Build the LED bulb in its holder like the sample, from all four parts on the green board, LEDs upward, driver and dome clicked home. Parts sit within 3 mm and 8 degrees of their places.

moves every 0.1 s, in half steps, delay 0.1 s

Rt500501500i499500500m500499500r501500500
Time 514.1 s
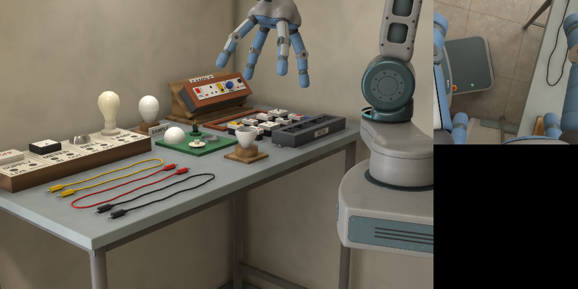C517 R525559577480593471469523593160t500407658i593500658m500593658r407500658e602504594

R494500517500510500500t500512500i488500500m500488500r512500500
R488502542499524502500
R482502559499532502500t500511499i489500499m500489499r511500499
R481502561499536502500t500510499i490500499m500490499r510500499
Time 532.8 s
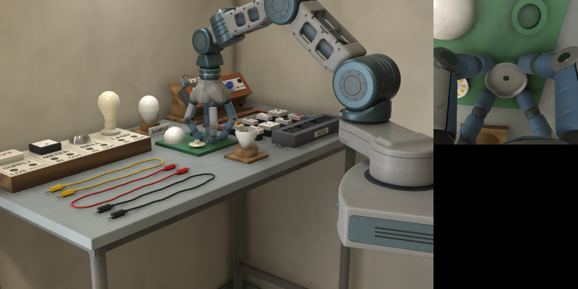C517 R495621677500600500599500514047t500467657i533500657m500534658r467500657e544529631

R512422485e526468479
R526426467e540456469
R544444447e552448461
R553462432e559444453
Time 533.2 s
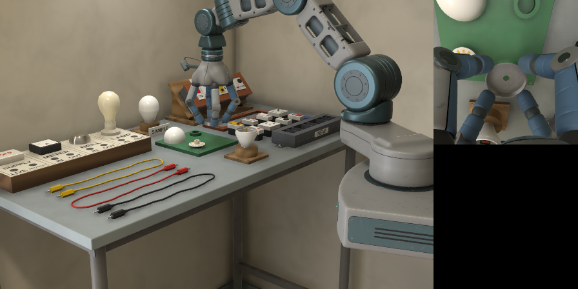C517 R499606672499600500599500514047t500467657i533500657m500534658r467500657e552519624

R557474427e563450452
R557482427
R559492427
R553500433
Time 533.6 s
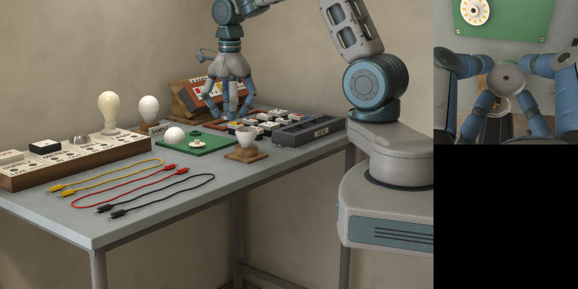C517 R511601657499600501599501514047t500467657i533500657m500534658r467500657e566509613

R539508448
R524508468
hold
R503502497
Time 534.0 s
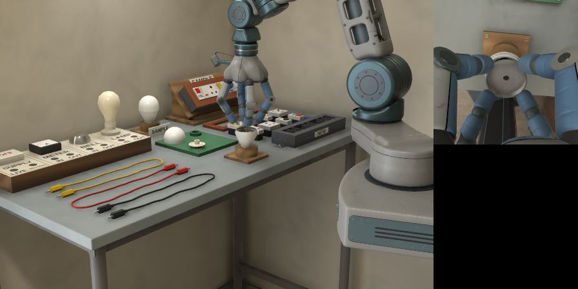C517 R519602647500600500599500514047t500467657i533500657m500534658r467500657e572507608

hold
hold
R498508499
R498518499
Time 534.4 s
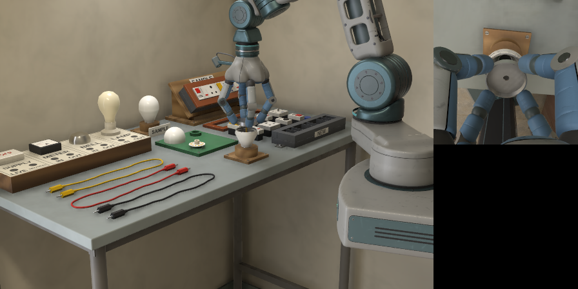C517 R519602647500600500599500514047t500467657i533500657m500534658r467500657e572507609

R500518500
R500514500
R500512500
R500512500
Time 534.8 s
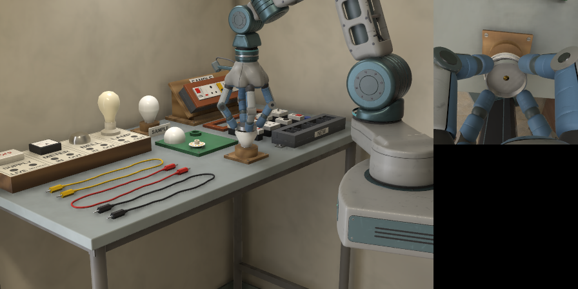C517 R519606647500600500599500514047t500467657i533500657m500534658r467500657e570507610

hold
R500502500
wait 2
Rt500502499i496500499m500496499r504500499
Rt500501500i500500501m500501500r501500500
Rt500498500i502500500m500502500r498500500
Rt500496500i504500500m500504500r496500500
hold
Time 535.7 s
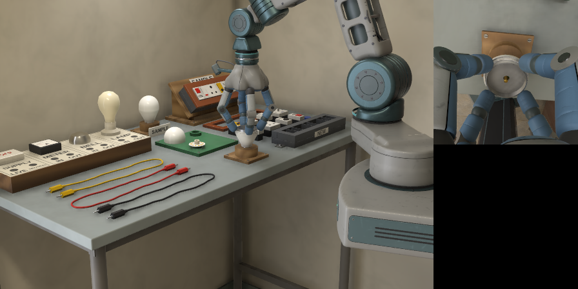C517 R519607647500600500599500514051t500466657i535500658m500536658r466500658e570507610

Ri502500500m500502500
hold
hold
R500492500
R500478500
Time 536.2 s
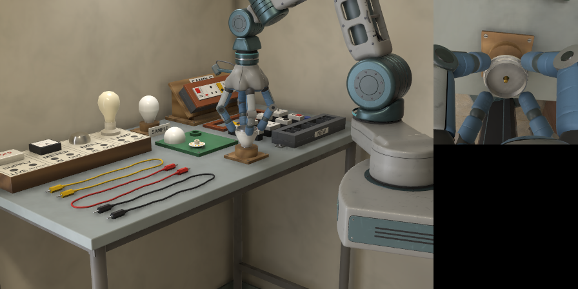C517 R519607647500600500599500514056t500463657i537500658m500538658r463500658e570507610

R500470500
R500470500
R500478500
hold
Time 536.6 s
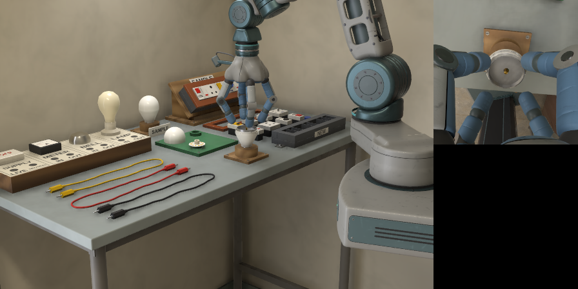C517 R519601647500600500599500514056t500463657i537500658m500538658r463500658e572506608

hold
R500500500
hold
R488498504503500503500t500512500i488500500m500487500r512500500
R468500514509498511500
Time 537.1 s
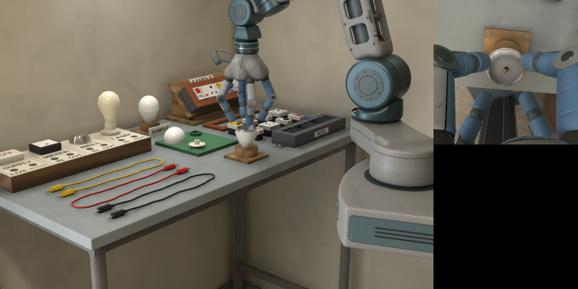C517 R519601647500600500599500514055t500463657i537500658m500538658r463500658e572506608

R448502522514496520500t500512500i487500500m500487500r513500500
R436502527517494525500i493500500r506500500
R431508527518492527500t500510496i484500493m500484493r516500493
R433520528520492528500t500504500i495500500m500495500r505500500
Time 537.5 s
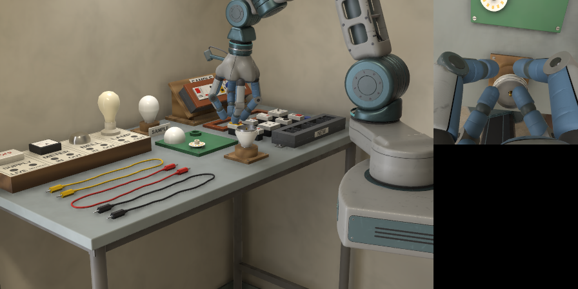C517 R507601652485598510598513518028t500477657i524500658m500524658r476500658e570507608

R441526524518494527500t500511495i483500492m500483492r517500492e490510511
R451526519516496522500t500521487i469500478m500469478r531500478e492512512
R468518512511498517500t500502499i496500498m500496498r504500498
R485508506t500502500i494500498m500493497r506500498
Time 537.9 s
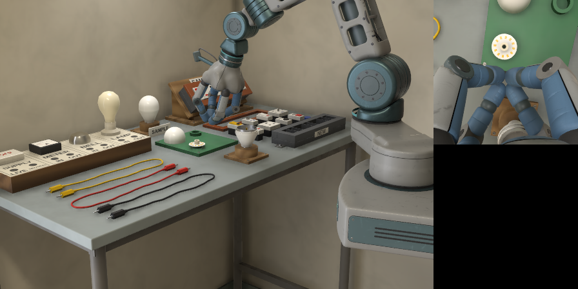C517 R495606658468593521593527524002t500489652i509500651m500510652r491500651e567509611

Rt500491505i510500505m500509505r490500505
Rt500495503i505500503m500505503r495500503
Ri506500503m500505503r494500503
R494506504496500494500t500508496i488500494m500488494r512500494
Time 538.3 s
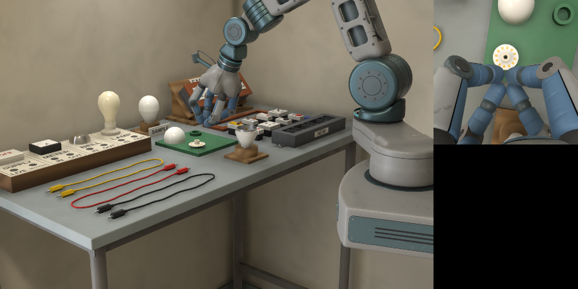C517 R493606658466591522593529524015t500482656i515500655m500516656r485500655e567509611

R484516509489500482500t500516491i476500486m500476485r524500486
R476526513484498473500t500497502i504500502m500503502r496500502
R476528515481500470500t500493504i510500505m500508504r490500505
R478526516481500470500t500494504m500508504
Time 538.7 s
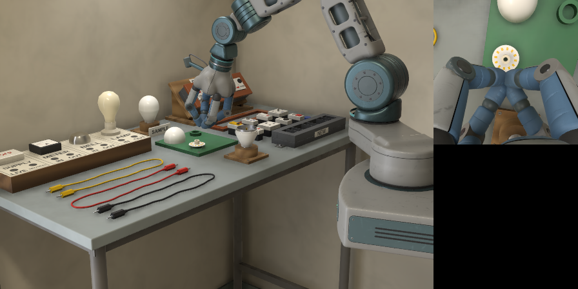C517 R490610660479597513596517523008t500486655i512500654m500513655r488500654e555515617

R478526516483500471500i505500502r495500502
R482526511485500476500m500502501
R489524507490500486500
R495522502496500494500
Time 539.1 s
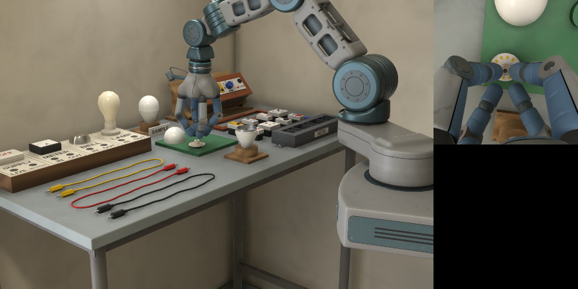C517 R487616662499600501598501522018t500481658i519500657m500519658r481500657e541524623

R497520501
R500516500
hold
hold
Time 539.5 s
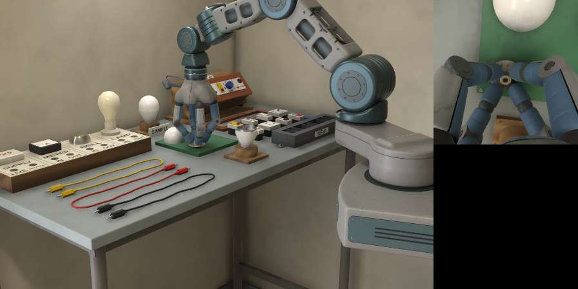C517 R486620663500600499598500522018t500481658i519500657m500519658r481500657e540526623

hold
Rt500505500i495500500m500494500r505500500
R500500500
Rt500506500m500494500
